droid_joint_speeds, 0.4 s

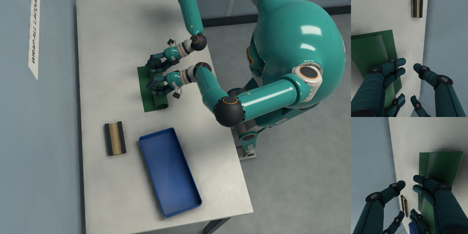R joints 103 51 -85 121 21 -85 -79, 587 -64 74, 85 4 -53, -53 -3 -85, 15, tips 0 -17 145, 12 16 147, -12 14 146. L joints 122 50 -106 119 -155 71 113, 597 48 78, 84 -12 -53, 52 -8 85, 16, tips 0 17 146, 12 -16 147, -12 -16 147. Torso joints 388. Base. Camera 666 757 1197, -12 -44 -89, -99 16 5

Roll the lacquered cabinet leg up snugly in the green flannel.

[-0.03, -0.04, -0.04, -0.25, -0.21, 0.18, -0.01, 0.84, 0.000, 0.000, 0.000, 0.000, 0.000, 0.000, 0.000, 0.003, 0.000, -0.07, -0.05, -0.02, -0.28, -0.22, -0.15, 0.03, 0.84, 0.000, 0.000, 0.000, 0.000, 0.000, 0.000, 0.000, 0.000, 0.000, 0.004, 0.000, 0.000, 0.000]
